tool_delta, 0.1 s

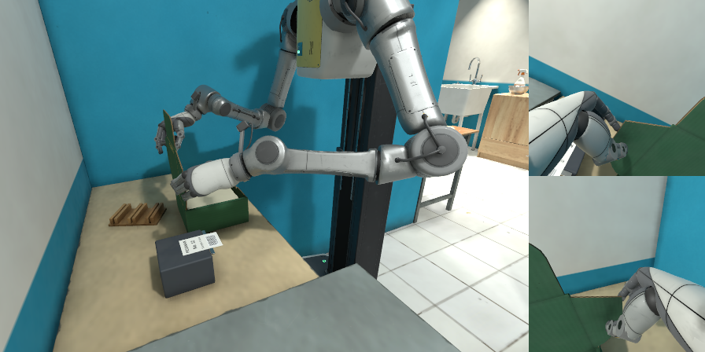R -331 272 902, -7 79 -61, -99 0 12, 16, tips 15 28 134, 16 73 135, 7 47 80, -11 43 71. L -202 273 626, -65 46 60, 68 0 73, 13, tips 15 -30 134, 17 -71 136, 7 -47 80, -11 -43 71. Base. Camera 467, -1 38 92, 100 2 0

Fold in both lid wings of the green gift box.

R500500500500500500499t500500500i501500500m500499500r500500500 L502502504500500500499t500500500i500500500m500500500r500500500 B500500500
